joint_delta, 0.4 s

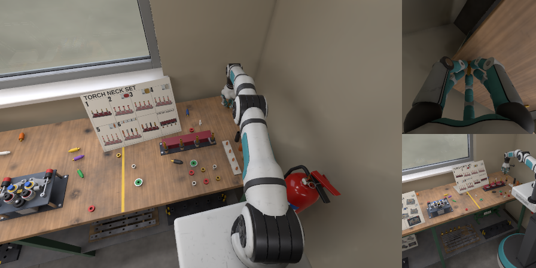R joints 14 80 32 -2 62 -92, 807 -195 886, 9 -5 -99, 21 98 -3, 19, tips 0 -18 147, 17 -6 147, 10 14 147, -10 14 147, -17 -6 146. Torso joints 764. Base. Camera 17 169 1702, 59 -14 -80, -23 -97 0

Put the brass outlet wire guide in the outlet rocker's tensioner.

R500502496498501502492t500505500i495502500m497496500r503496500l504502500 B500500500
